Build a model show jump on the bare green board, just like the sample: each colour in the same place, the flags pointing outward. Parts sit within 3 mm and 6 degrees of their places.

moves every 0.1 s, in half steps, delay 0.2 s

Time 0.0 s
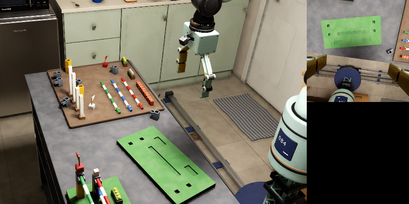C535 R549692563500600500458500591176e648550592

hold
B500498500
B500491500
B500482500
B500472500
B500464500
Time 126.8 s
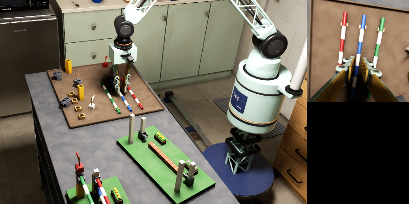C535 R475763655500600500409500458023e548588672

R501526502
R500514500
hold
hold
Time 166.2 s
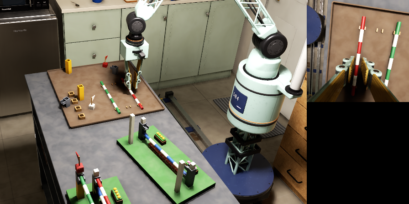C535 R489761662500600499409500458023e556580676

R497512499
R497524499
R498534501
R500534500
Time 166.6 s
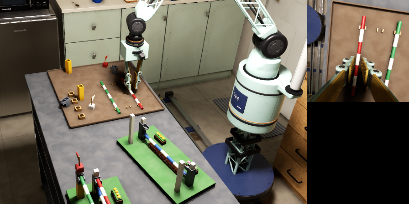C535 R488762662500600500409500458023e555581676

R500530500
R502522499
R502510499
R500504500
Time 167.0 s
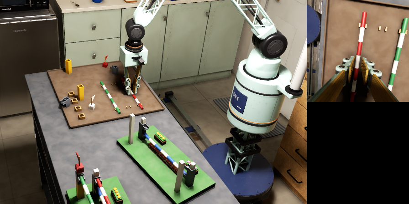C535 R488769662501600500409501458023e551585675

hold
R500500500500500500477
hold
hold
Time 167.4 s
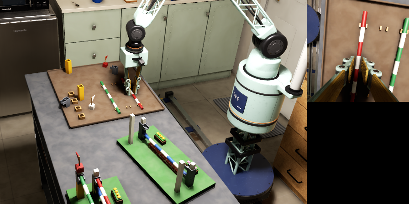C535 R488770662500600500409500458023e550586675

hold
hold
hold
hold
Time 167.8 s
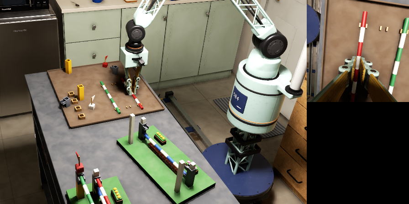C535 R488770662500600500409500458012e550586675

hold
R500484500
R500468500
R500460500
R499462498
R504468488
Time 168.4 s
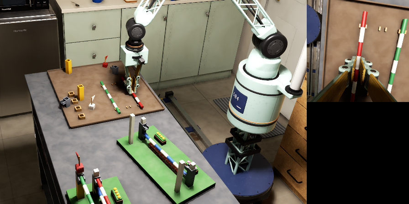C535 R489767662500600500409500458012e552584675

R509472473
R516472453
R523468435500498500500
R527466418500496500500
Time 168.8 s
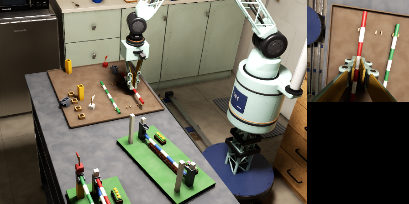C535 R489760659500600500409500458012e557579675

R530466408499494498500
R530466404499494498500
R532468403497494499500
R534468402497494497500
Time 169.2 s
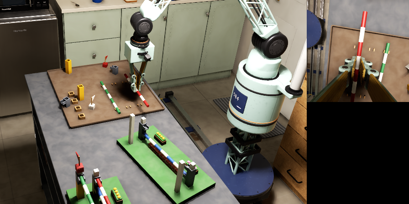C535 R495752642499600501410500455012e565575665

R532468403497494497500
R532470403497496497500
R532472403497496497500
R532472401497494499500
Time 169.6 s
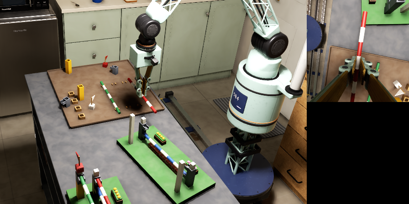C535 R502745620499600501412500452012e573572654

R532472401497494499500
R534472402497494499500
R532474403495494498500
R532476401495494498500
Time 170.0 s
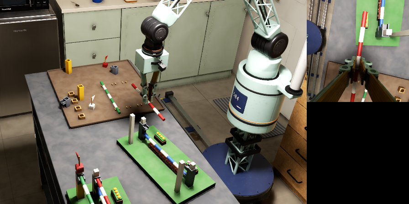C535 R509738598499600502414500448012e580572644

R532476401497494499500
R532476401497494499500
R533478400497494499500
R533482400497494499500
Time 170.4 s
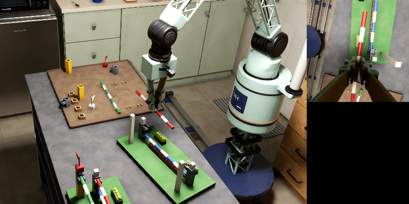C535 R517732574500600501417500444012e588573632

R532484401
R528490409496496500500
R528496420
R523504433496498500500
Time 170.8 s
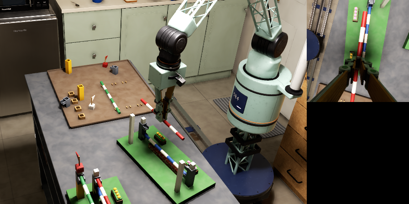C535 R524728555500600502419501441012e591576624

R516512448497498499500
R508526471
R504538488
R501544497
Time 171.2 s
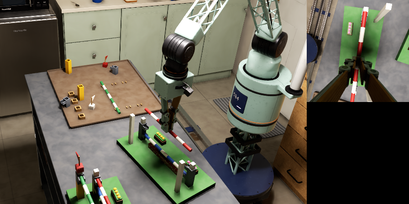C535 R529729539500600501420501440012e592582614

R500544500
R500534500
R500520500
R500510500
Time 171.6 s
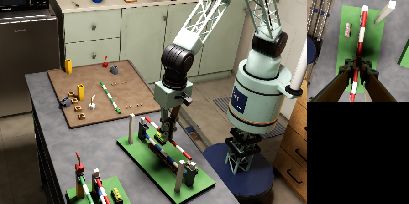C535 R529738538501600501420501440012e590584612

hold
hold
hold
R500502500
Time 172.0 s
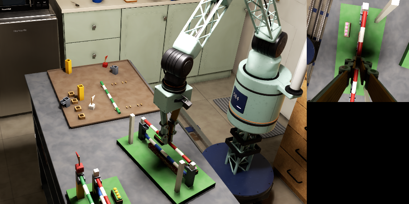C535 R529740538500600500420500440012e589585611

R501506502
R501510502
R500510500
R500510500
R500510500
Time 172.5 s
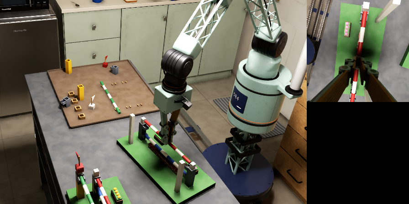C535 R529742538500600500420500440012e589586610

R500510500
R500508500
R500508500
R500508500
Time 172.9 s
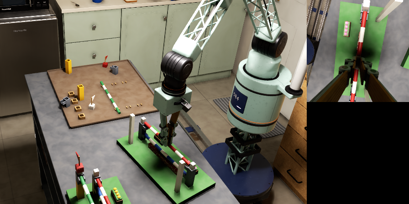C535 R529744538500600500420500440012e588587610

R500508500
R500508500
R500508500
R500508500
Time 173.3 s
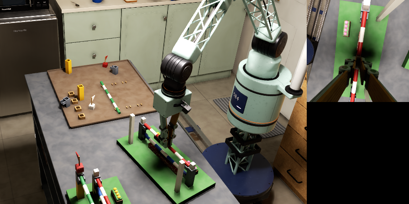C535 R529746538500600500420500440012e588588609

R500506500
hold
hold
hold
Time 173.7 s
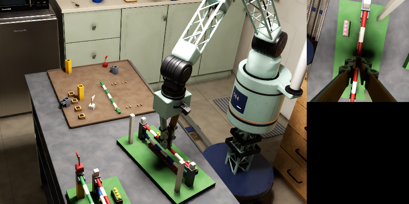C535 R529747538500600500420500440012e587588608

R500500500501500502514
R500500500501500502510
hold
hold
hold
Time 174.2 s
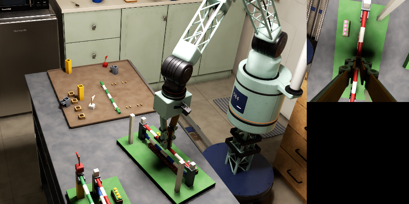C535 R530747538499600500420500440016e588588608

hold
R498492501
R500476500
R498454501500500500516
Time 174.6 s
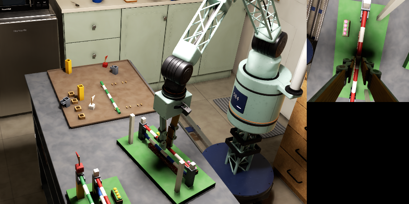C535 R529747538499600501420500440022e588588608

R495436504
R485430517
R473432528
R455440544
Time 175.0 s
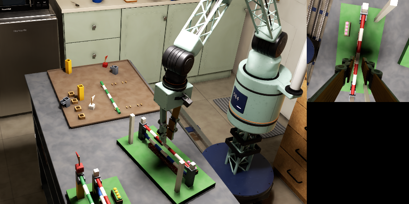C535 R529736539499600500420499440032e590584612

R441454558
R431468569
R426482573501502497500
R426490573
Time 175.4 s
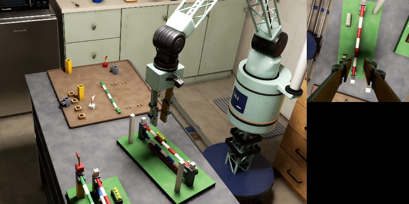C535 R518724550499600500420499440038e589578621

R424498574
R424504574
R424508574501502504500
R426512573
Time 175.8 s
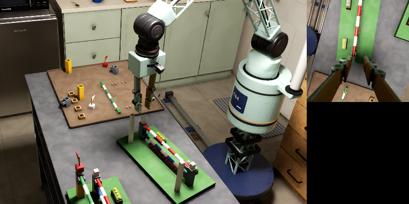C535 R501722566501600499420500440038e581578630

R428514572
R426516573503502501500
R426516573
R426520573
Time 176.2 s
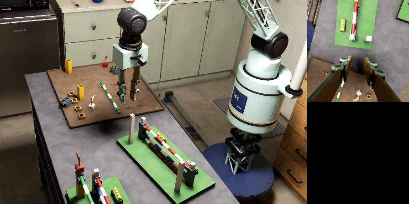C535 R483725584501600499419500441038e569582640

R426522573
R426520573
R428520572501502504500
R428522572
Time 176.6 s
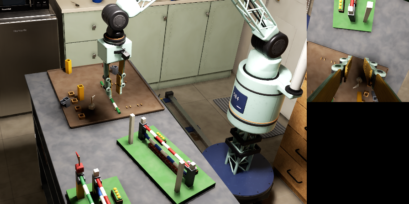C535 R469729598501600500419501441038e561586645

R426522573
R426524573
R427524570501502502500
R429524569
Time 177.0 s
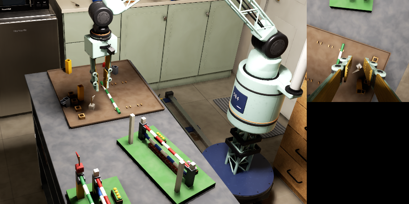C535 R452733615501600500419501442038e550593653

R429528569501502504500
R435528565
R442526555
R451524545
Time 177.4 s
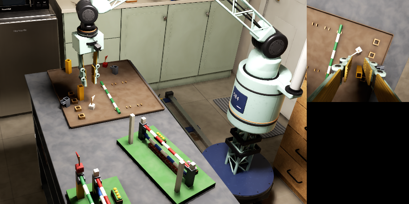C535 R437739630502600500418501443038e539602660

R464524534
R475522523
R486518512
R495510504
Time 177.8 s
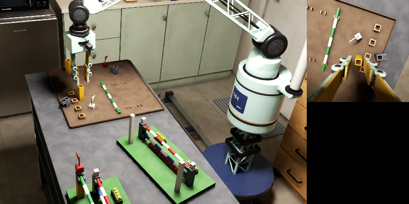C535 R427744640502600500418501443038e531611666

hold
R500500500
hold
hold
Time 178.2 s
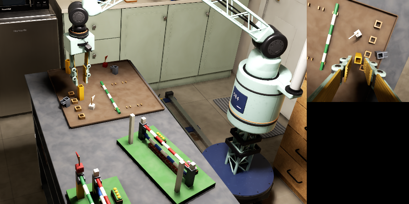C535 R426746641500600500418500443038e530612666

R499512498
R497524499
R497538499
R500544500
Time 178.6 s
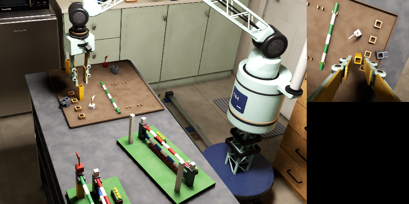C535 R426749641500600500418500443038e529613666

R500544500
R500538500
R501528502
R500522500
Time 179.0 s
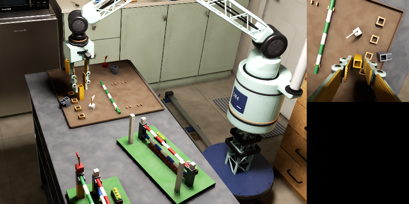C535 R425757641500600500418501443038e527617665

hold
hold
hold
R500500500500500500476
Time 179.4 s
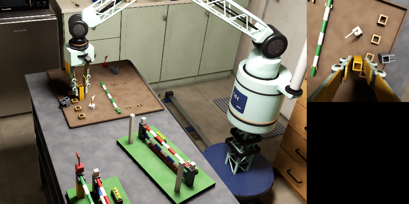C535 R425761641500600500418500443038e526619665

hold
hold
hold
hold
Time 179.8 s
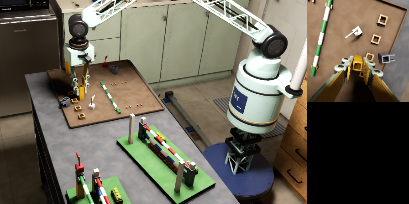C535 R425761641500600500418500443024e526619665

hold
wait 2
R500484500
R500464500
R504438499
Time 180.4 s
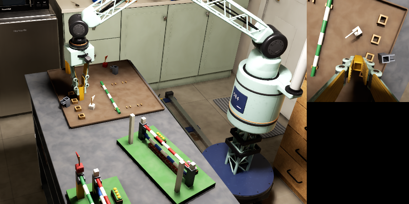C535 R425761641500600500418500443023e526619665

R506424493
R515410483
R524408469
R536412455
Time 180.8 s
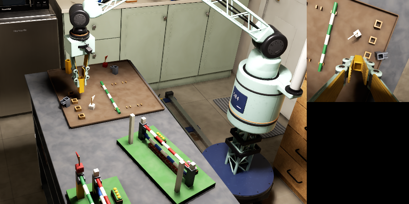C535 R426746640499600500418499443023e530612666

R544422444
R552434436
R556442430
R561452426499498496500
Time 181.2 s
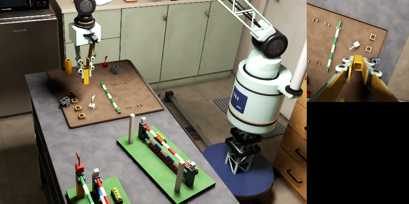C535 R435728629499600500418499443023e539601662

R564458423
R565466420
R566470418
R566474418501498497500
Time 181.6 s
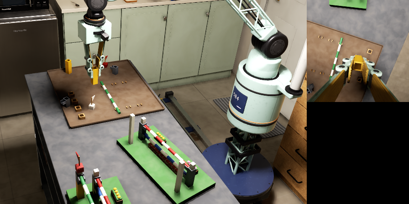C535 R448717613499600500418499443023e550592655

R566478418
R566480418
R568484417
R568488417
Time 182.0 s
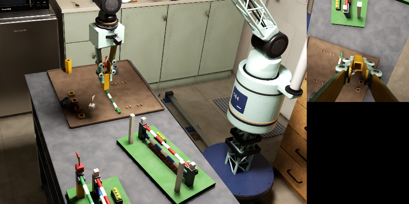C535 R465711592499600501419500442023e562585644

R568488417
R568488417497498497500
R567492415
R566494418
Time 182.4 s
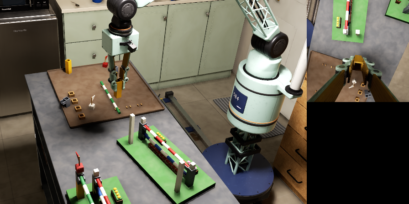C535 R478709576499600501419500442023e569582638

R568494417499498498500
R568494417
R568494417
R568496417
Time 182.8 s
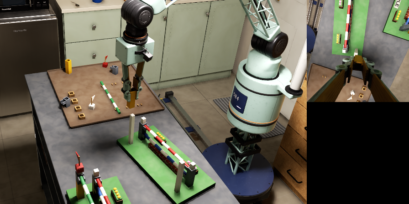C535 R493707557499600501419500441023e577581629

R568496417
R567496415
R568498417497498499500
R568500417
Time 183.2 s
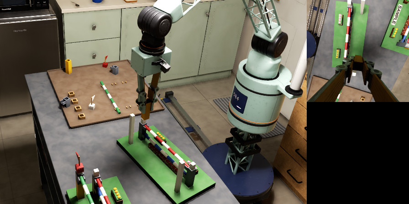C535 R508706539499600501419500441023e584582620

R568498417
R568500417
R568504417
R563508421
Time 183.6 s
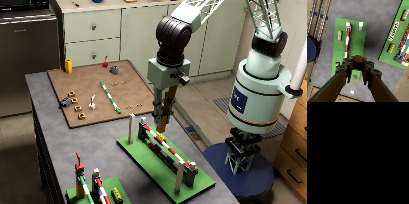C535 R525705518499600501420500440023e593586607

R557510428497498499500
R549514439
R540520449
R525526466
